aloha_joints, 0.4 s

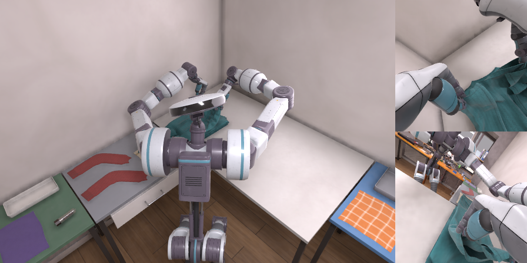R joints 126 33 -100 76 144 -91 -98, 721 -91 160, -15 13 -98, -72 66 20, 0, tips 9 58 149, 27 53 151, 5 78 154. L joints 108 28 -63 80 72 -82 4, 866 65 159, -15 14 -98, -73 66 21, 1, tips 20 -40 154, 28 -61 154, 6 -61 154. Torso joints 369. Base. Camera -788 -133 1292, 74 10 -66, 9 -99 -5
[1.881, 0.493, -1.104, 1.398, 1.250, -1.431, 0.072, 0.01, 0.020, -0.040, 0.154, 0.028, -0.061, 0.154, 0.006, -0.061, 0.154, 2.206, 0.585, -1.743, 1.327, 2.505, -1.580, -1.710, 0.00, 0.009, 0.058, 0.149, 0.027, 0.053, 0.151, 0.005, 0.078, 0.154, 0.369, 0.000, 0.000, 0.000]

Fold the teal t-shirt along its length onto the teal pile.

[1.883, 0.586, -1.054, 1.530, 1.281, -1.456, 0.104, 0.00, 0.024, -0.070, 0.144, 0.029, -0.043, 0.147, 0.007, -0.053, 0.150, 2.269, 0.595, -1.732, 1.448, 2.504, -1.529, -1.602, 0.00, 0.024, 0.077, 0.143, 0.029, 0.044, 0.147, 0.006, 0.069, 0.151, 0.370, 0.000, 0.000, 0.000]
